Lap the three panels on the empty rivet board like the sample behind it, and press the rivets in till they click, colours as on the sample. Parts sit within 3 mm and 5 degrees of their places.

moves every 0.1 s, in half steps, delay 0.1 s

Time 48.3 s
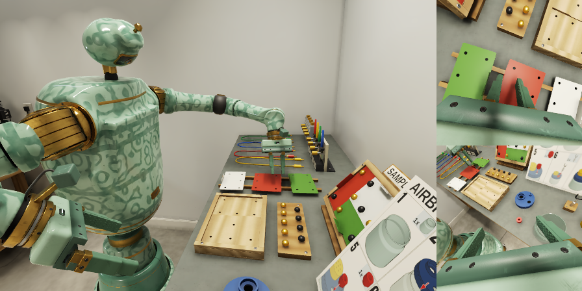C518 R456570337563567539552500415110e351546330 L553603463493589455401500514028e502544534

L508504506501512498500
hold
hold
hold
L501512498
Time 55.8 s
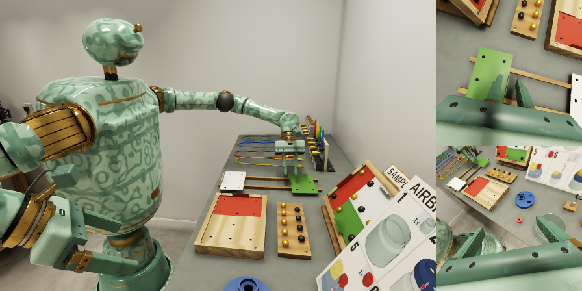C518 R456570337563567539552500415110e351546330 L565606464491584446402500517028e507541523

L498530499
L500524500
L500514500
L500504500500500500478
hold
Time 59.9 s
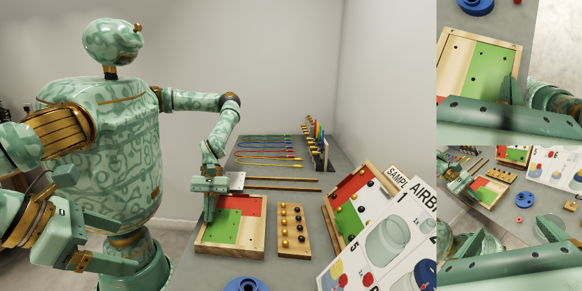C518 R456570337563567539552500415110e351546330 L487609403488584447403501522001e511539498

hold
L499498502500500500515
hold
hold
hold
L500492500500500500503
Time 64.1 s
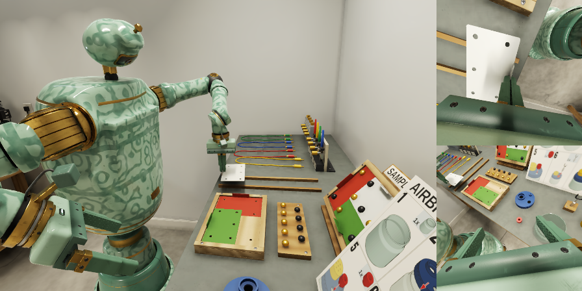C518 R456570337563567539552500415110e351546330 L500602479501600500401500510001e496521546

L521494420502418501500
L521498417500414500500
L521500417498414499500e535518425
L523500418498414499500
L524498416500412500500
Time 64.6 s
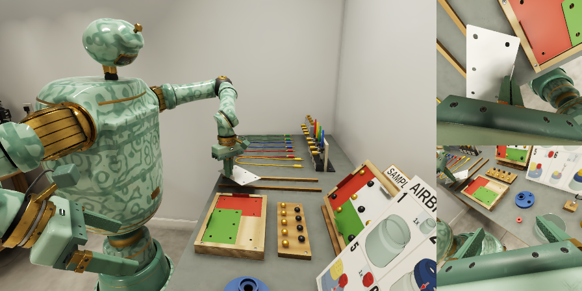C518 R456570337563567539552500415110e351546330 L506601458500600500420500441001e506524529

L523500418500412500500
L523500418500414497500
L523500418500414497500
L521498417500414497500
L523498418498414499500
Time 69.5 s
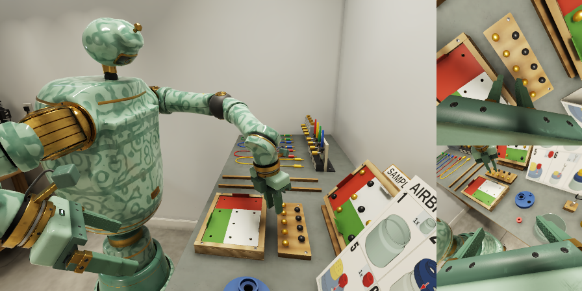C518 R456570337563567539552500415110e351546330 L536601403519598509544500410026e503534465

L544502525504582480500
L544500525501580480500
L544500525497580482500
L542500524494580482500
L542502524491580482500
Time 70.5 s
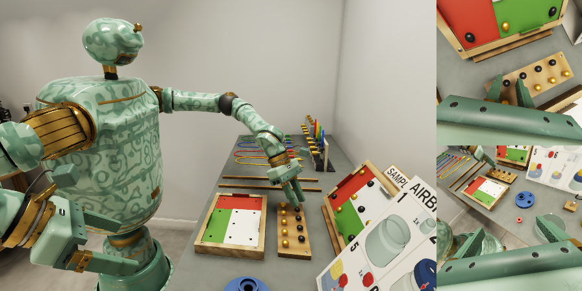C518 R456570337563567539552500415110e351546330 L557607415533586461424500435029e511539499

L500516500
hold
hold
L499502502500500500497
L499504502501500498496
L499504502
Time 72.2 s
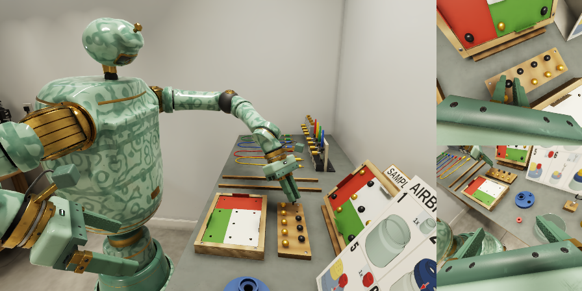C518 R456570337563567539552500415110e351546330 L553601416532585460422500438015e511536504

L375498546500520503500
L373502546500520503500
L373502546500518503500
L373502546500518503500e486496553
L377506544500518503500e486498543
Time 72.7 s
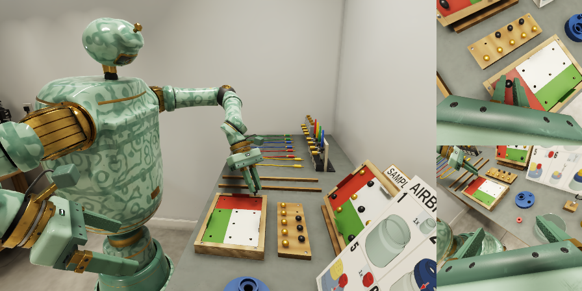C518 R456570337563567539552500415110e351546330 L523599428526585455413500451015e508534522

L388512540502518501500e488506534
L425524526500512500500e492518519
L463534514
L489526504
hold
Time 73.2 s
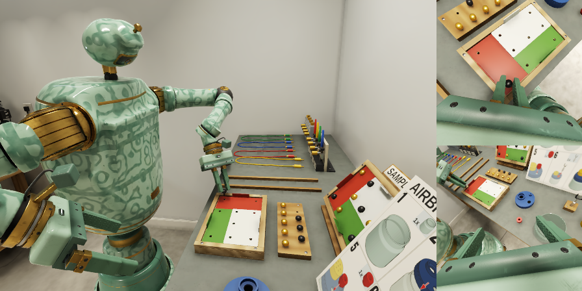C518 R455570337563567539552500415110e351546330 L500603436520585452408500461015e506536529

hold
hold
L502504501
L503510503503502500500
L500514503
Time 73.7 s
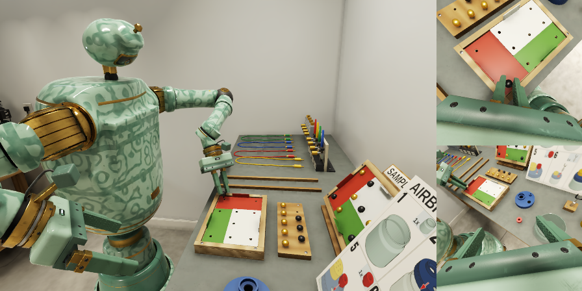C518 R456570337563567539552500415110e351546330 L500605436520585452408500461015e506537529

L499514502500500500500
L499514502
L502510501
L500506500
hold
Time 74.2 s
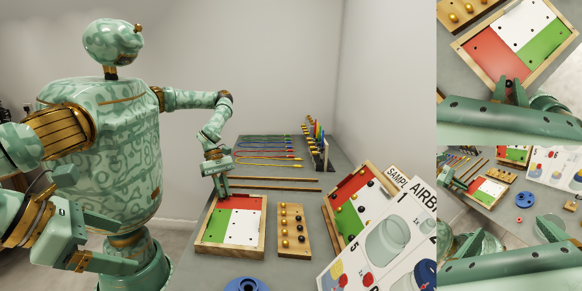C518 R456570337563567539552500415110e351546330 L500608436520586453408500461015e505540529

hold
hold
L500508500
L500520500
L500526500
L500528497
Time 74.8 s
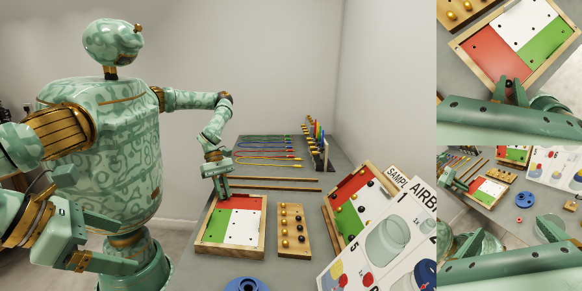C518 R456570337563567539552500415110e351546330 L500610436520586452408500462015e505541529

L501522498
L500514500
L500504500
L500496500
L500494500
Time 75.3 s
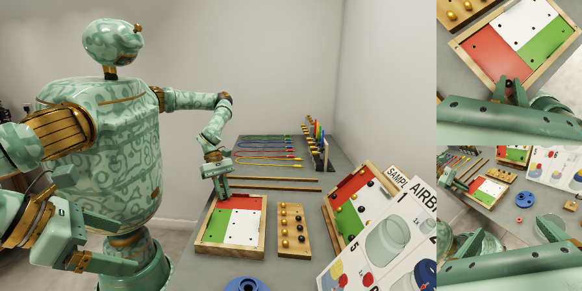C518 R456570337563567539552500415110e351546330 L500610436520586452408501462016e505541529

hold
hold
hold
L498496499500500500510
L498496499500500500506
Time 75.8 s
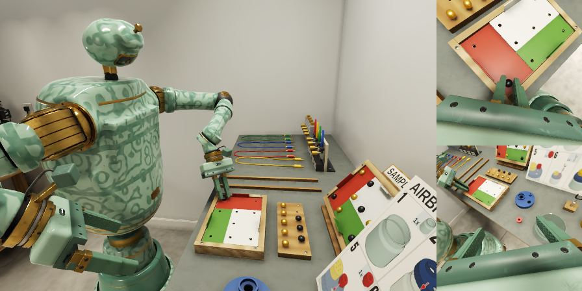C518 R456570337563567539552500415110e351546330 L500610436520586453408500462015e505541529

hold
hold
L502498501498500499503
L502482501
L508464496500498500504e504470498
L540460479502494501500e512462479
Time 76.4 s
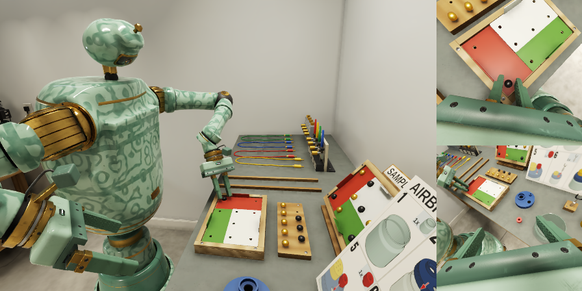C518 R456570337563567539552500415110e351546330 L500608436520586452408500462024e505540530

L578468458502488501500e517470460
L603482442502482501500e520486444
L616492437502480501503e518496433
L620500435501480498500e516502426
L618504436501482498500
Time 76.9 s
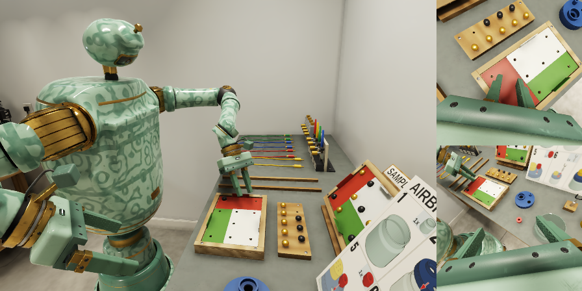C518 R456570337563567539552500415110e351546330 L520601425524587456413500451029e509534519

L609516442500482500500
L594526450500484500500
L561536469
L526540487500496497500
L506528499
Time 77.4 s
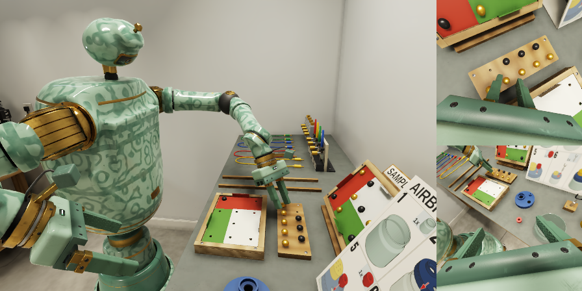C518 R456570337563567539552500415110e351546330 L545606412529587461420499440029e511539500

hold
L499502502
hold
hold
hold
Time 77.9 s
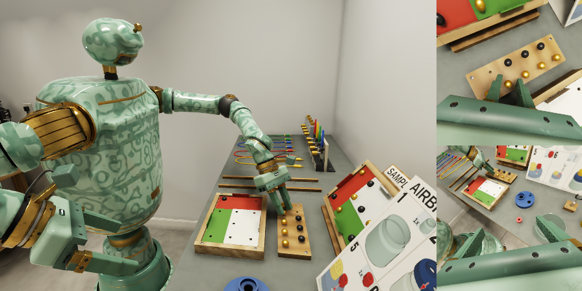C518 R456570337563567539552500415110e351546330 L546610411530587461420500439029e511541500

L500502500500500500497
L500506500500500500495
hold
L499502502500500500475
hold
hold
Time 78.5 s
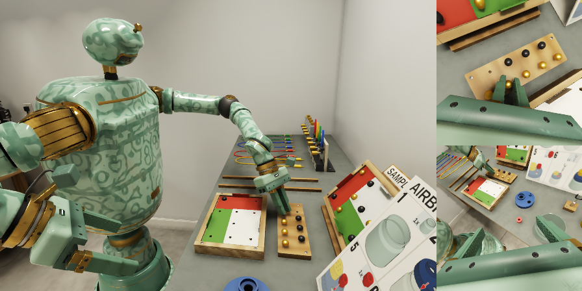C518 R456570337563567539552500415110e351546330 L546611411530587461420500439016e511542499

hold
L500496500
L500480500
L494462501
L473444504
L445438507
L407456513
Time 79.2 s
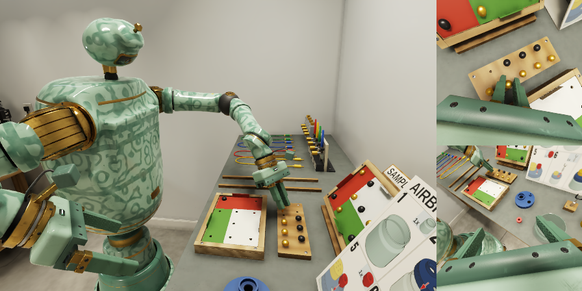C518 R456570337563567539552500415110e351546330 L544604412530587461421500439016e511538501

L379484516502500501500e501474518
L365498517
L362502517
L365504517
L378508517
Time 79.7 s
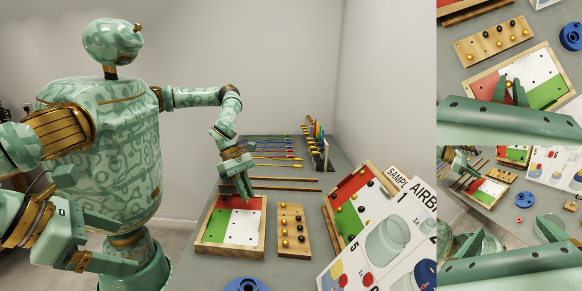C518 R456570337563567539552500415110e351546330 L515599415531587461421501439016e511532505

L416520512
L455532505
L483526502e500512490
hold
hold
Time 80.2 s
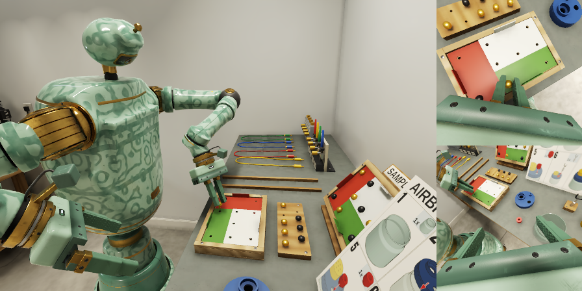C518 R456570337563567539552500415110e351546330 L497604418530587461421500439016e511536501

hold
L500504500
L500510500
L498514499
L500514500
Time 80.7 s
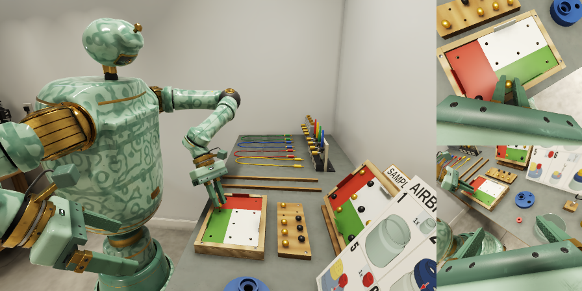C518 R456570337563567539552500415110e351546330 L497605418530587461421500439016e511536501

L500514500
L499512502
hold
hold
hold
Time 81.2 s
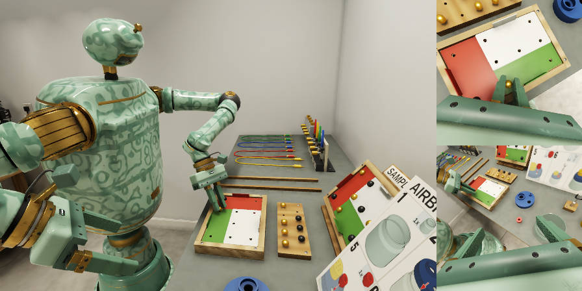C518 R456570337563567539552500415110e351546330 L496608418530587461421500439016e511538500

hold
L500510500
L501520498
L501526498
L501528498
L500522500
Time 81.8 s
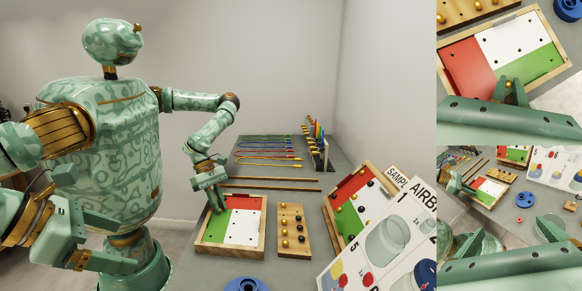C518 R455570337564567539552500415110e351546330 L497609418531586460420501439016e511540500

L500512500
L500502500
L499496502
L499494502
hold
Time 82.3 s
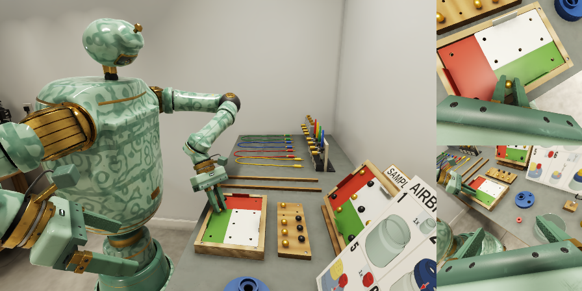C518 R456570337563567539552500415110e351546330 L497610418530587461420500439016e511540500

hold
L499494502500500500510
L499494502500500500506
hold
L500500500
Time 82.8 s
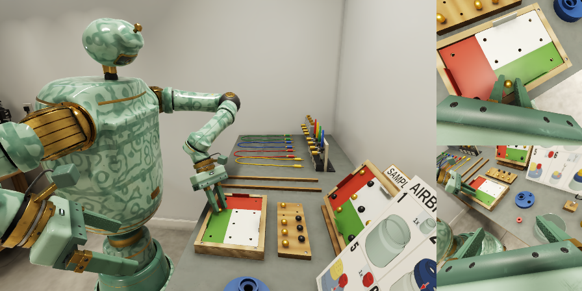C518 R456570337563567539552500415110e351546330 L496609418530587461420500439022e511539501

L501490498
L501474498
L520462485498502499505
L553464463497504497500e502474494
L585476443495506496500e501484486
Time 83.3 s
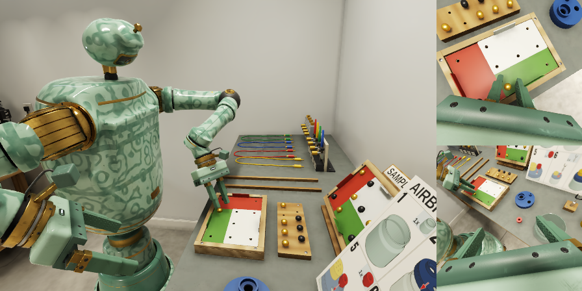C518 R455570337563567539552500415110e351546330 L499603416530587460420500440027e511536501

L602490431494508495500e499502476
L608498427493510497500e498512470
L609500426493510497500
L612500426494508495503
L612502426492508494500
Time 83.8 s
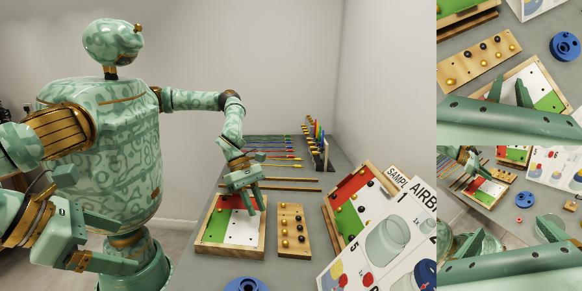C518 R456570337563567539552500415110e351546330 L526601398529584454416500446027e511536494

L605508431491508495500
L596518436493508497500
L571532454495506496500
L536540475
L512534492
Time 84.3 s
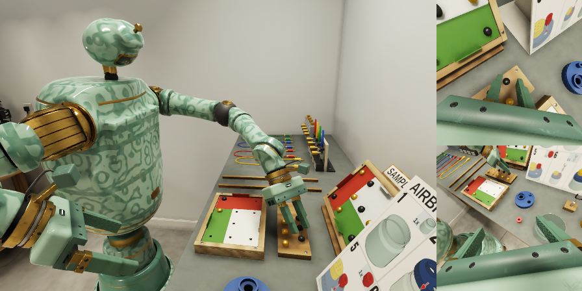C518 R456570336563567539552500415110e351546330 L549606382528581448412500452030e506544476

L503518500
hold
hold
hold
L499504502500500500497
L497506500500500500495
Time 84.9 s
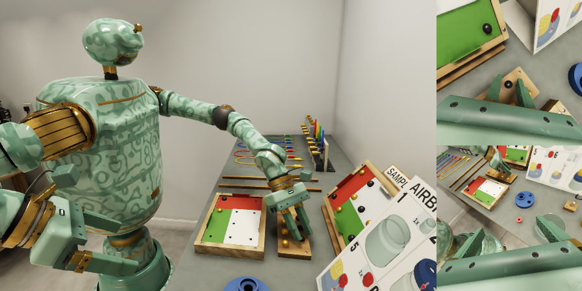C518 R456570337563567539552500415110e351546330 L550610382529580448412500452030e505547474

L497506500
L498502499500500500475
L500500500
hold
hold
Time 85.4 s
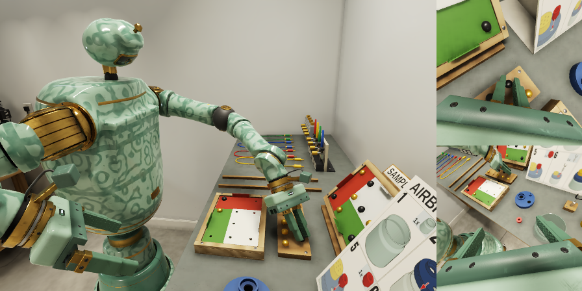C518 R456570337563567539552500415110e351546330 L549611382528581448412500452015e505548474

L499496502
L499482502
L496464502
L477446502
L449440505500502500500
L414458510
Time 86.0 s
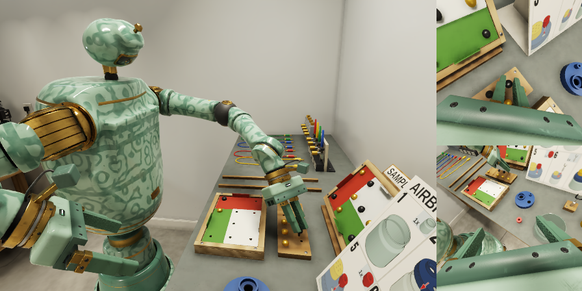C518 R456570337563567539552500415110e351546330 L546603382529580448412500452015e506544476

L383482514500502500500
L369498515
L367500516502504501500
L368500517
L369500515
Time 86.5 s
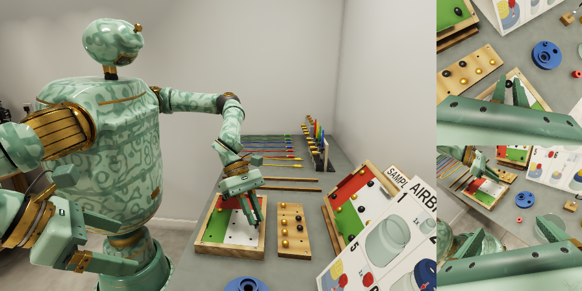C518 R456570337563567539552500415110e351546330 L517599386528580447411501454015e509537484

L373504513499502502500e495496478
L385508512
L420520510500502500500
L459530506502502501500
L486522501
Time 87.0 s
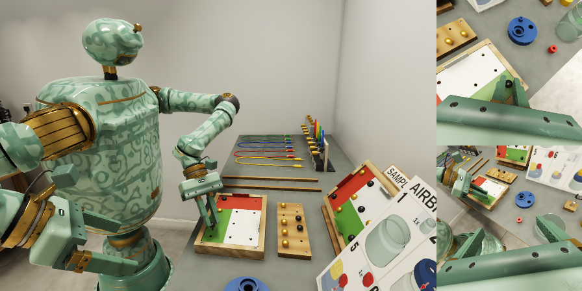C518 R455570337563567539552500415110e351546330 L490602389527580447411501455015e508538479

L497508500
hold
hold
L499504502
L499510502
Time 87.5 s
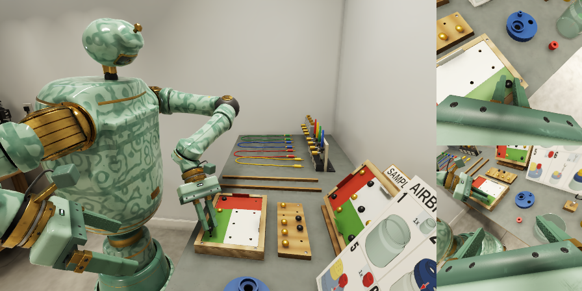C518 R456570337563567539552500415110e351546330 L489604389527580447411500455015e508540479

L499514502
L500514500
L500514500
L498512499
hold
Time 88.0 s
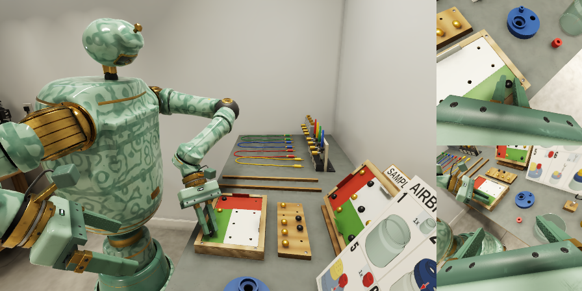C518 R456570337563567539552500415110e351546330 L489607389527580447411500455015e507542479

hold
hold
L500510500
L500520500
L500524500
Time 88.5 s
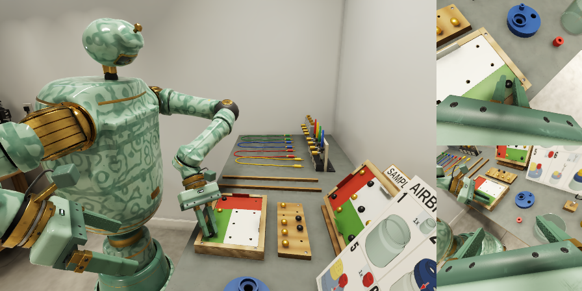C518 R456570337563567539552500415110e351546330 L489609389527580447411500455015e507543478

L500528497
L501522498
L500514500
L500504500
L499498502
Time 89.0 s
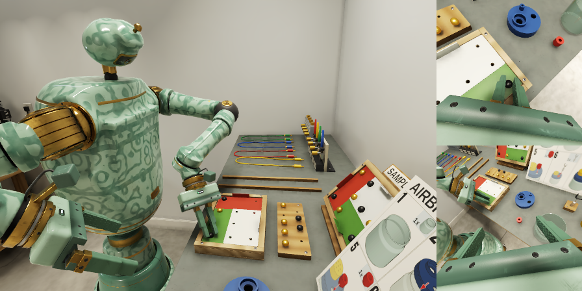C518 R456570337563567539552500415110e351546330 L489609389527580446411500455016e507544479

L499496502
hold
hold
L499496502498500499510
L499496502500500500506
L499496502
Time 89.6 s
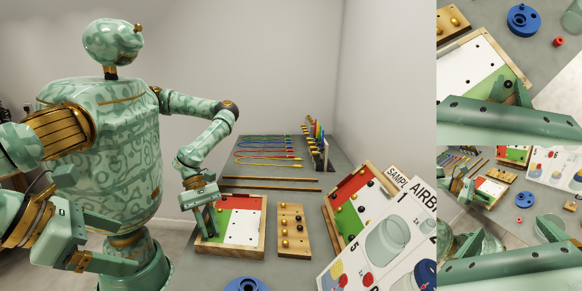C518 R456570337563567539552500415110e351546330 L489609389527580447411500455021e507544479

hold
L500490500498500499503
L503472500
L527464501e507468508
L568466501500498500500
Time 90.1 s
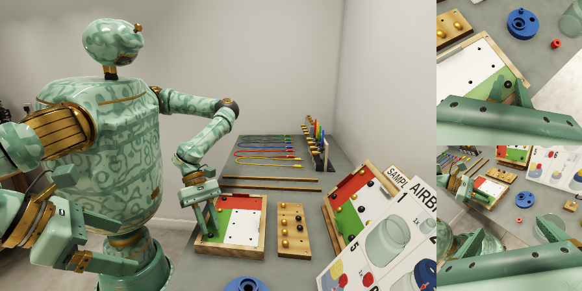C518 R456570337563567539552500415110e351546330 L490605389527580446411500455025e508542479

L604478502500496500503
L626490504500494500500
L631498503498494499500
L634502503498494499500
L627508502498494499500
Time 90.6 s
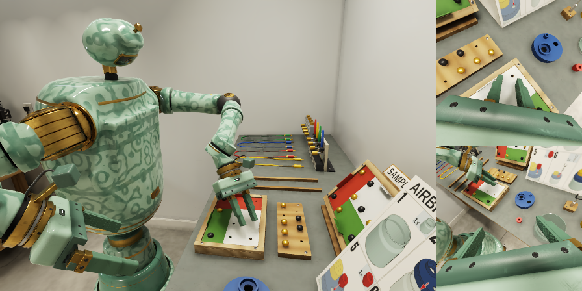C518 R456570337563567539552500415110e351546330 L518602389529580447413500452028e510538487

L616518503498494499500e498512493
L586530502498496499503
L546538501
L514534501
L500518500
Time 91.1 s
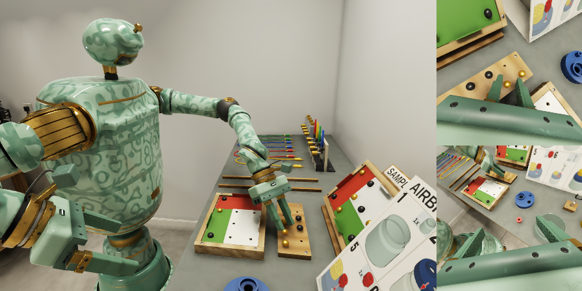C518 R456570337563567539552500415110e351546330 L540608389531580448414500449028e509543486

L499504502
hold
L499500502500498500500
hold
hold
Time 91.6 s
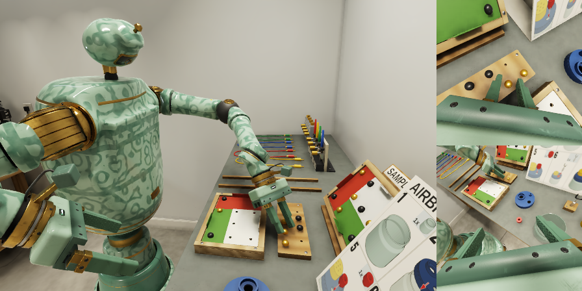C518 R456570337563567539552500415110e351546330 L541610390532579448415500448031e509544486

L498504499500500500496
L498506499500500500494
L500506500
L499502502500500500475
L499500502
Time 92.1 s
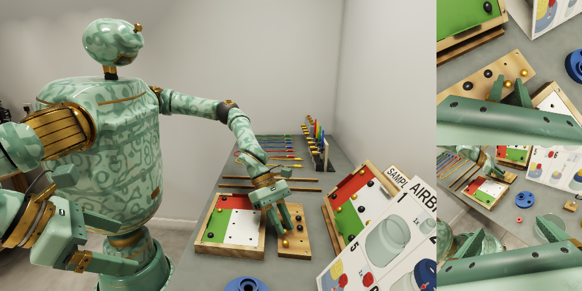C518 R456570337563567539552500415110e351546330 L541611389532579448415500448016e509545485

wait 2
L499496502
L499480502
L494460501
L470444496
L437442492
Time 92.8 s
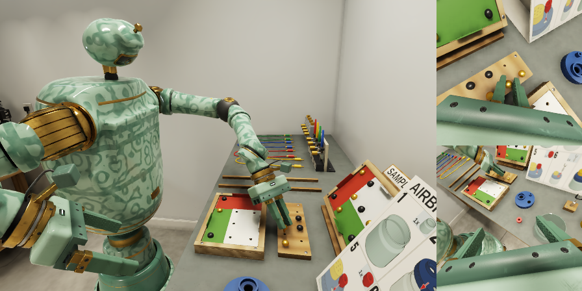C518 R456570337563567539552500415110e351546330 L540606390532579448415500448015e509543486

L401460489
L376484487
L366498487e495490471
L375504486e492494462
L412516491e492506468
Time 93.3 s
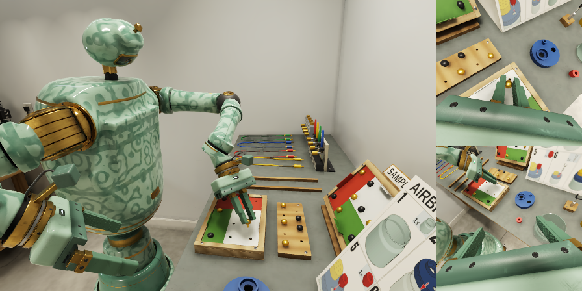C518 R456570337563567539552500415110e351546330 L512599387532579448415500448015e510537484

L453528495
L483524499
hold
hold
hold
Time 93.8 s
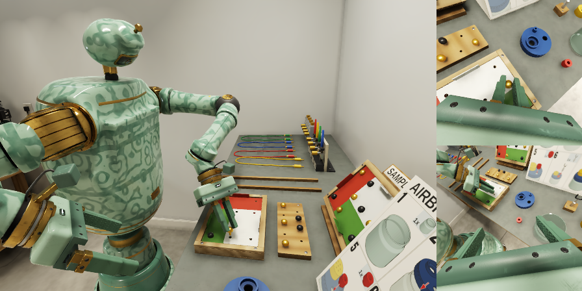C518 R456570337563567539552500415110e351546330 L503603386532579448415500448015e508539479

L500504500
L500510500
L500514500
L499514502
L499512502
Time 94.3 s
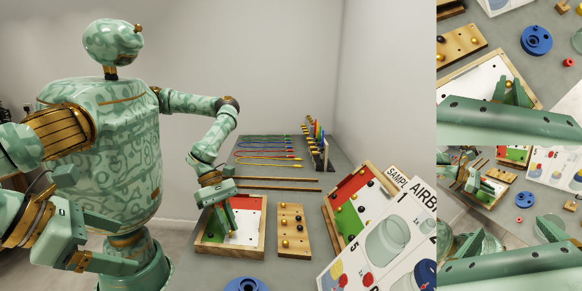C518 R456570337563567539552500415110e351546330 L503606385532579448415500448015e508541479

L500510500
L500506500
hold
hold
L500510500
L500520500
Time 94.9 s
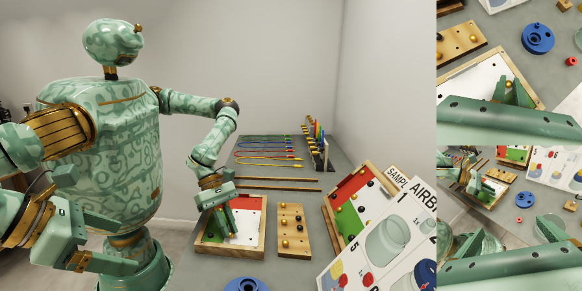C518 R456570337563567539552500415110e351546330 L503607385532579448415500448015e508542479

L500524500
L500528500
L500522500
L500512500
L500504500
